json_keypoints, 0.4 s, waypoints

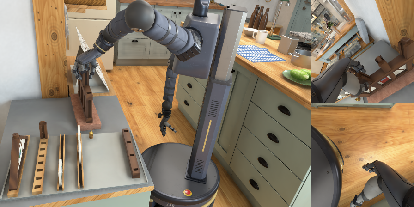R 121 -309 288, -65 17 -74, 69 -29 -67, 96, tips 15 -12 123, 21 106 124, 4 106 125, -13 107 122, -28 104 102. L 480 314 914, 1 1 -100, -84 -54 -1, 29, tips 15 -25 124, 24 -69 125, 6 -68 125, -10 -43 56, -22 -42 51. Base. Camera -10 1325 1413, 14 -87 -48, -97 -22 12
{"right": {"points": [199.2, -329.2, 377.2, 81.4, -292.5, 326.6, 161.2, -326.2, 249.4], "thumb": [14.9, -12.0, 123.1], "index": [21.1, 105.7, 124.2], "middle": [4.0, 106.3, 125.3], "ring": [-12.5, 106.7, 121.6], "little": [-28.2, 104.4, 102.2]}, "left": {"points": [479.0, 313.1, 1033.8, 459.1, 301.4, 913.5, 500.2, 327.5, 914.0], "thumb": [15.3, -24.8, 124.1], "index": [23.8, -68.7, 125.4], "middle": [6.4, -68.2, 125.2], "ring": [-10.0, -43.1, 55.9], "little": [-21.9, -41.8, 50.7]}, "base": [0.0, 0.0, 0.000]}

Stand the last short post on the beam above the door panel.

{"right": {"points": [199.1, -329.2, 377.3, 81.3, -292.6, 326.8, 161.1, -326.3, 249.6]}, "left": {"points": [478.9, 313.1, 1039.2, 455.5, 299.1, 918.9, 503.9, 329.8, 919.6], "thumb": [15.4, -20.3, 124.1], "index": [23.8, -73.2, 125.4], "middle": [6.4, -73.0, 125.1], "ring": [-10.0, -41.0, 60.1], "little": [-21.3, -39.5, 56.7]}}
